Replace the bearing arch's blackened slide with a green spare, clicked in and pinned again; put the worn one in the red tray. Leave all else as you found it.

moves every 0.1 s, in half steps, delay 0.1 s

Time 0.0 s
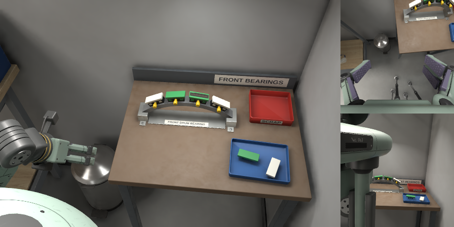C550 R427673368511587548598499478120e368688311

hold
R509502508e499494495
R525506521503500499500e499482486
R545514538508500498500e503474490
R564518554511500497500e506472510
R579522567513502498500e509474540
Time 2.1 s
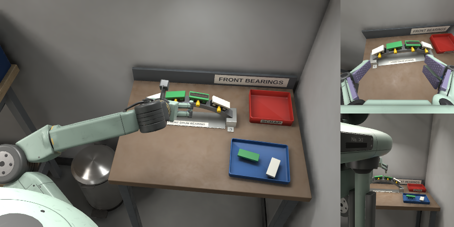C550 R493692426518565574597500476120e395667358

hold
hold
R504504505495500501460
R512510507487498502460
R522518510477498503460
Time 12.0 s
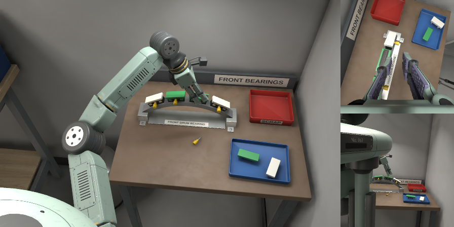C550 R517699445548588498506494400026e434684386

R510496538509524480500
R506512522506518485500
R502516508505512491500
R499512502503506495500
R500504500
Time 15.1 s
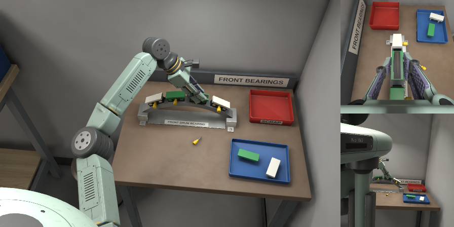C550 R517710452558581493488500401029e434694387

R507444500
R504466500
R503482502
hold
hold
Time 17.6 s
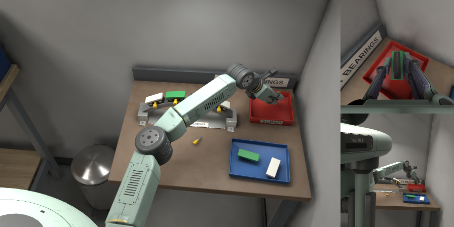C550 R589724460565571528539501408029e479696388

hold
R500504500
R500520500
R500536500
R500544500
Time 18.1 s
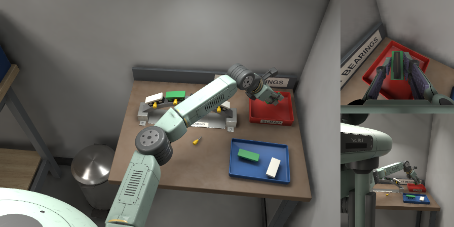C550 R589726460565571528539501408029e479698388

R500542500
R498534499
R500522500
R500512500
hold
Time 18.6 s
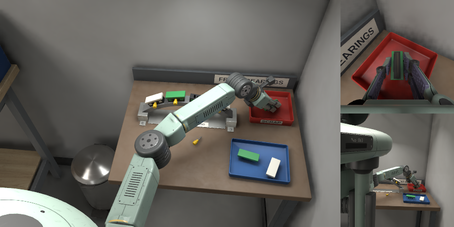C550 R589735460565571528539501408029e478702388

hold
R500500500500500500512
hold
hold
hold
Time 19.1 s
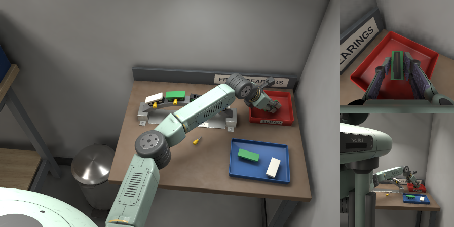C550 R589735460565571528539501408039e478702388

hold
hold
R500480500
R498458499
R493438489500510500500
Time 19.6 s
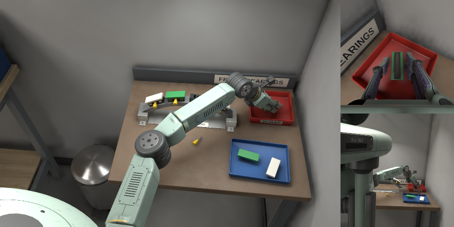C550 R589731460565571528539501408041e478700388

R487436474500520500500
R471460446500528500500
R456488421498534499500e423526513
R447506409498536499500e415542510
R447510404498536499500
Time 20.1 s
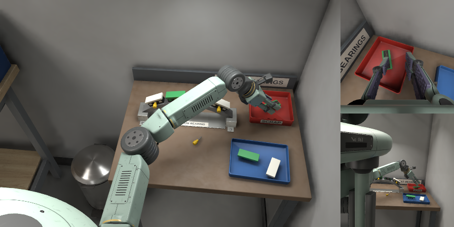C550 R581723445570570512516501401041e464702390

R446512399499538502500
R447510401499538502500
R447510401497538501500
R447512401497538501500
R449510405497536501500
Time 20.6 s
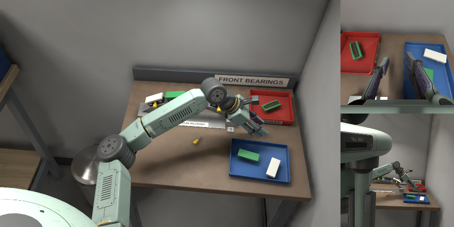C550 R566725420570571489484501401041e446710389

R454510413497532501500
R463506432498526499500
R475506453498518499500
R487504479497510501500
hold
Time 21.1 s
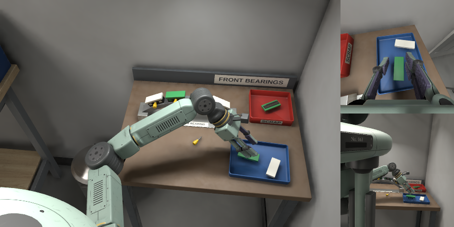C550 R558727404567570476465501406041e439715387

hold
R500500500
R501502498
R501514498500502500500
R500526500
R500532500500502500500
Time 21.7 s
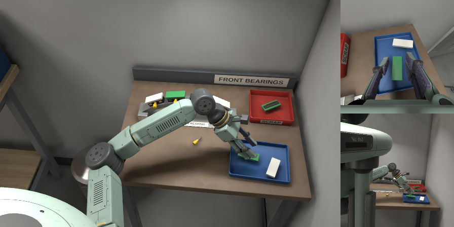C550 R558729404566571474464500407041e439717387

R500530500
R500526500
R499520502
R500512500
R500504500
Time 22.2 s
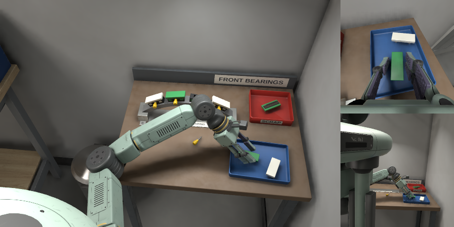C550 R558735404566570474463500407041e438720386

hold
hold
R500500500500500500460
hold
hold
hold
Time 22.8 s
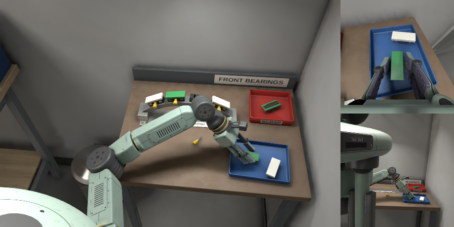C550 R558736404566571474463500407030e438720386

hold
hold
hold
hold
hold
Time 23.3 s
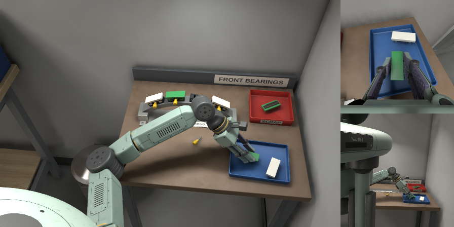C550 R558736404566571474463500407029e438720386

hold
R499478502
R495456504
R482436519501496503500
R468428539502494504500
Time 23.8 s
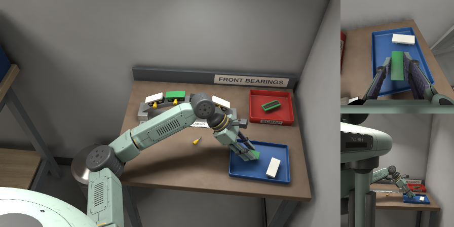C550 R557730405566571474463500407029e438715387

R451434559501492505500
R440448574501488505500
R435456580500486507500
R433456582502486508500
R432456581502488508500
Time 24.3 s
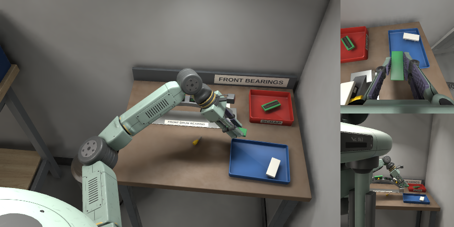C550 R543715422564574481472499404029e434703387

R433458579502488508500
R435456580502488508500
R435456580504486509500
R437462576503488506500
R441470572503488506500
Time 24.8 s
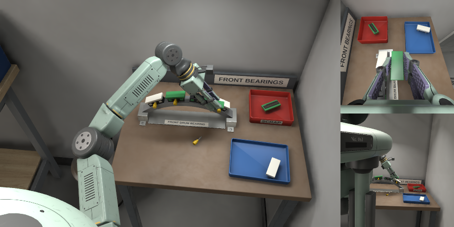C550 R526703443560579489483499401029e435691387

R460496548501492505500
R481518524502496504500
R495522509
hold
hold
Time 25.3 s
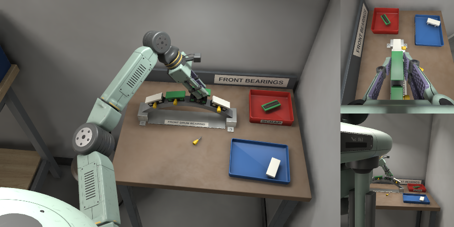C550 R519704452559581493488500401029e435690387

R500500500
R500502500
R500510500
R498516499
R497518501501500503500
R497516501
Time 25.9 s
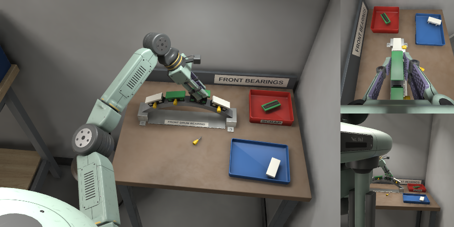C550 R518706452558581493488500401029e435691387

R498510499500500500500
hold
hold
hold
R499508502
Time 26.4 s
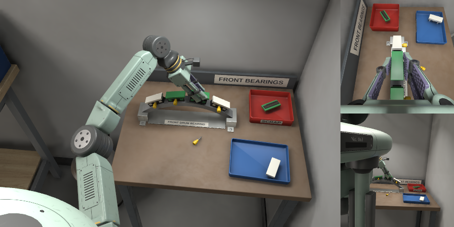C550 R518708452558581493488500401029e434692387

R497518501
R497524501
R497524501
R495530501
R495536501
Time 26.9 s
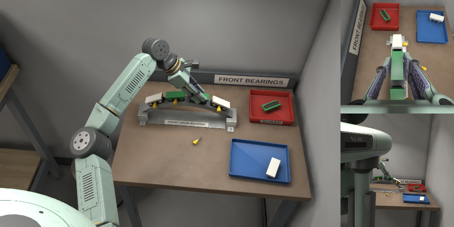C550 R518710452559580494488501401029e433694387

R496536500
hold
hold
R497526501
R500516500
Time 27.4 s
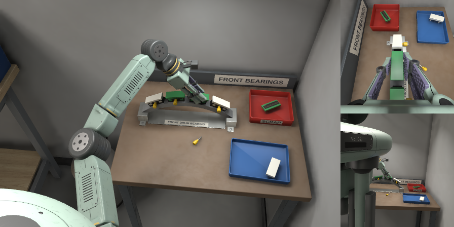C550 R518710452560580494488502401029e432695387

R500506500
R502498501
R500496500
hold
R500496500
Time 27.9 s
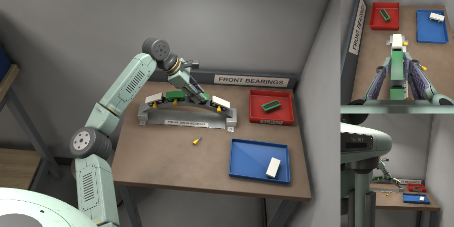C550 R518710452559581493488501401029e433694387

hold
R500500500500500500500
hold
hold
hold
R500500500500500500512
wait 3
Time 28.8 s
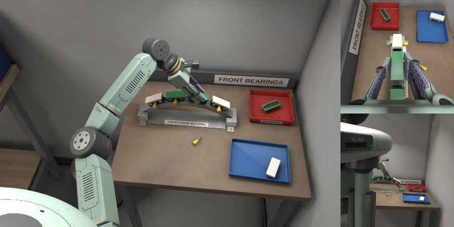C550 R518710452559581494488501401036e433694387

hold
hold
R503478499499500502500
R507456500498498503500
R512438495499492506500
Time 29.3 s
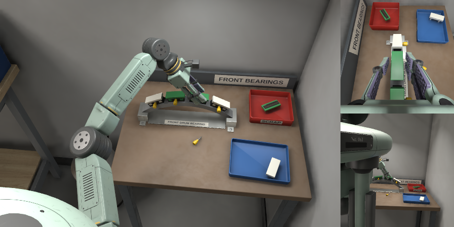C550 R518707452558581493488500401041e435690387

R509440489496484511500
R500466472494476518500
R493504456493472519500
R486528445492470521500
R483536441492470521500
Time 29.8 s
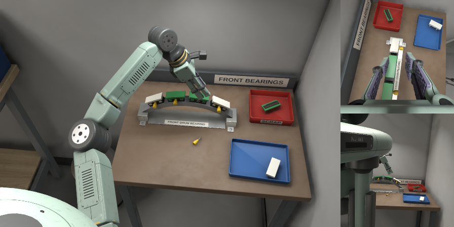C550 R518700445548588500507496400041e431683385

R484538437492470521500
R484536440492472521500
R485540443492470521500
R488542446490470522500
R488548453490470522500
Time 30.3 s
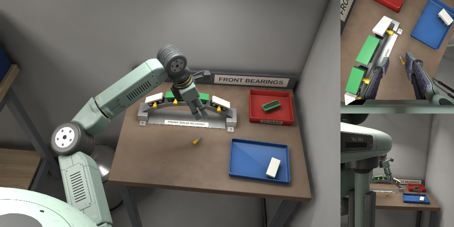C550 R514710429530595505535494406041e423680382

R490550462492470521500
R490554469492472521500
R492556474492472521500
R495558481491472520500
R496556486492474518500
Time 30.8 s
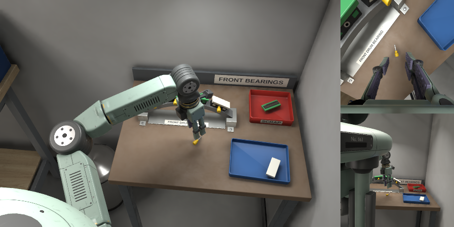C550 R512724421510599503559497419041e425679382

R497546494494480515500
R498532499498486511500
R500516500500494504500
hold
hold
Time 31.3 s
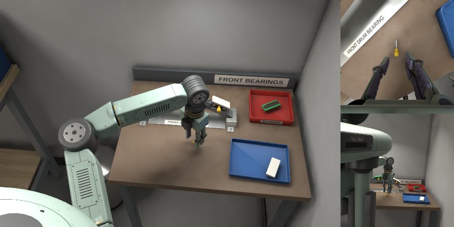C550 R511733419500600500570500428041e428680384

R500498500500500500500
R500500500500500500485
R499510502500498500500
R498522503500496500500
R499528502
R500526500
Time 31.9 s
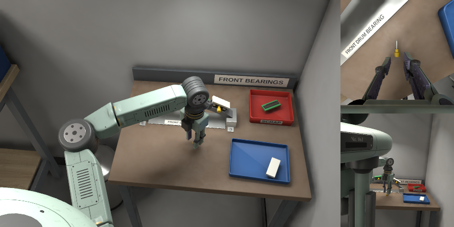C550 R511735420500600500571500429026e428681384

R500520500
R499516502
hold
R500504500
hold
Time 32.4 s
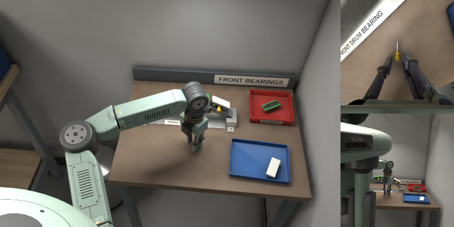C550 R511739420500600500571500429026e428683384

hold
hold
R500500500500500500474
hold
hold
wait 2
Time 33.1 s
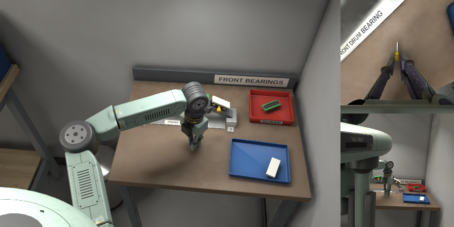C550 R511740420500600500571500429013e428683384

hold
hold
hold
hold
hold
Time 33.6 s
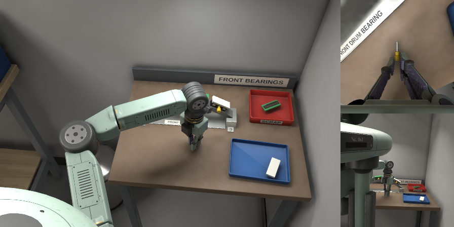C550 R511740420500600500571500429012e428683384

R500482500500498500500
R500464500500494500500
R501450503500484500500
R502448508499474502500
R504454516497470501500
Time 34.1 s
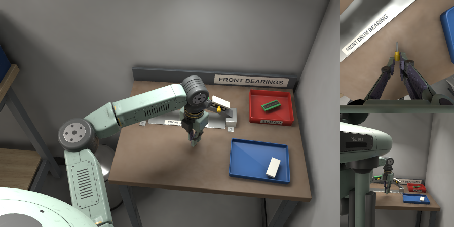C550 R511731421500600500578500437012e429678383

R506458525498466499500
R508462530500466500500
R509460533499464502500
R509460533499464502500
R509462533500466500500
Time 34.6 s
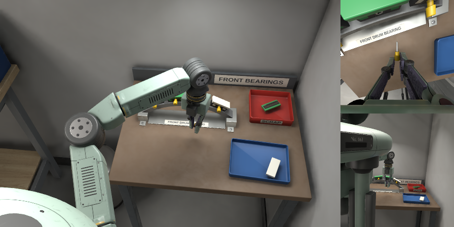C550 R513720428500600498594500465012e436672384

R508466530500468500500
R506470529500470500500
R506476522502478501500
R503484515502484501500
R503492506
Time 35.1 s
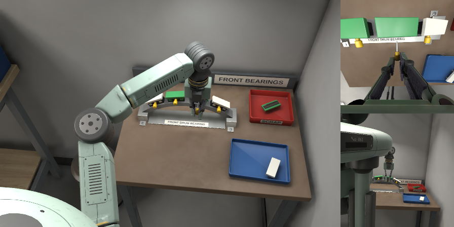C550 R515713434500600498599500487012e442669384

hold
hold
R499500502
hold
R500500507500502500500
R500502512500504500500
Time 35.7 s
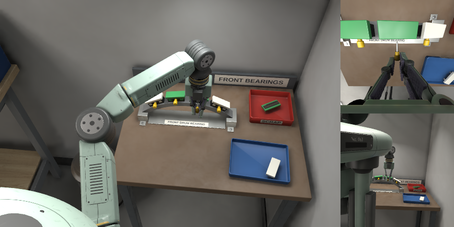C550 R515712435500600499599500488012e443668384

R501502514
R502502513
R502500513
R501500510
R500500507
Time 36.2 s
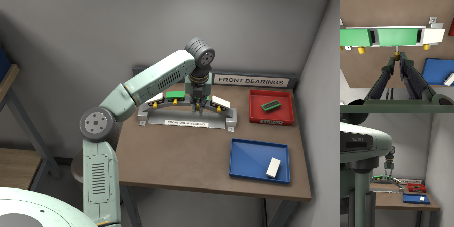C550 R515713439500600498599500486012e445669385

hold
hold
R501500510
R502500517
R502500524
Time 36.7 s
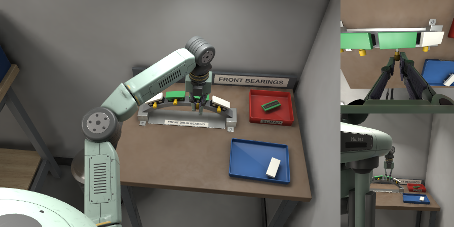C550 R515713440500600498599500486012e447670385

R502500524
R503500527
R503502530
R503502523
hold
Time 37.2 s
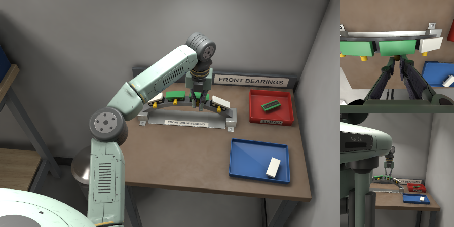C550 R516712443499600496599500486012e451670386

hold
R501502514
R500502507
R499502502
R499500497
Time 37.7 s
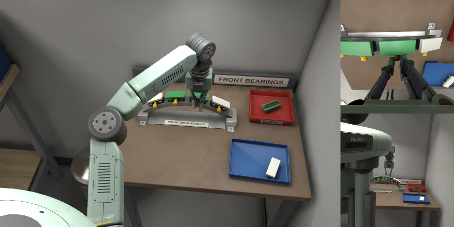C550 R516713443500600498599500486012e449670386

R499500497
hold
hold
R498500499499500502522
hold
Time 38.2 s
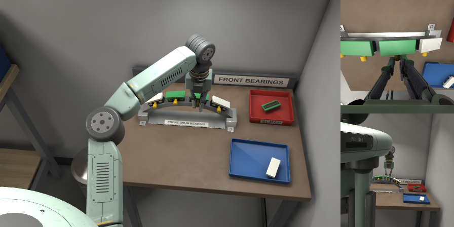C550 R516713443500600499599500486013e449670385

hold
hold
hold
hold
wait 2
R498498483501500498536
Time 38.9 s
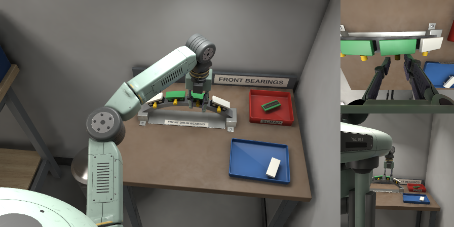C550 R516713443499600498599500486034e449670385

R497494466504500498500
R496482460514502496500
R496472463524504495500e441480482
R497464466529506494500
R495462469531506495500
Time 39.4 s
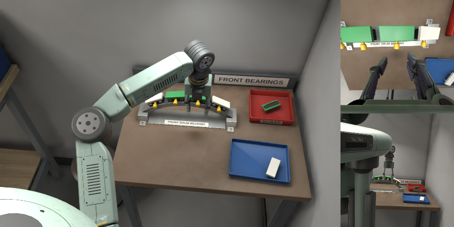C550 R515709434502599511599499484059e436665381

R497460470532506493500e447482476
R498462468532506493500e453504486
R498464471532506493500e457516491
R498464471531506495500e463516492
R498464471529504494500e466506487
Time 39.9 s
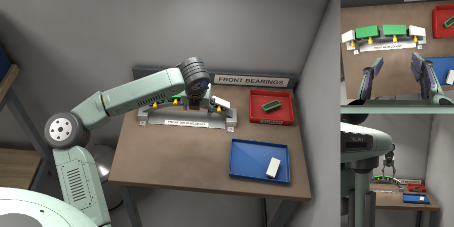C550 R514698426510591540598499479070e423665377

R498466476526504495500
R498474480521504496500
R498484487513502498500
R500492493505500499500
R501498498
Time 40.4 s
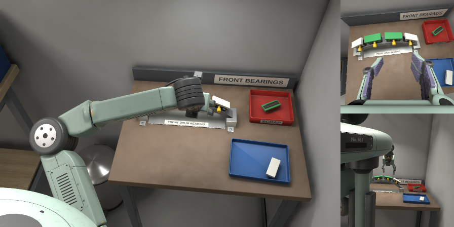C550 R514692421514582556597500476070e418663374

hold
hold
hold
hold
hold
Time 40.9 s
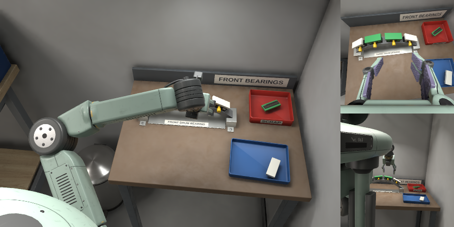C550 R514692421514582556597500476070e418663374

hold
hold
hold
hold
hold
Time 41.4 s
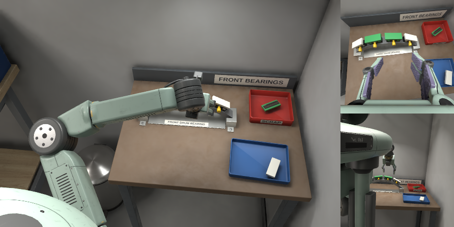C550 R514692421514582556597500476070e418663374

done
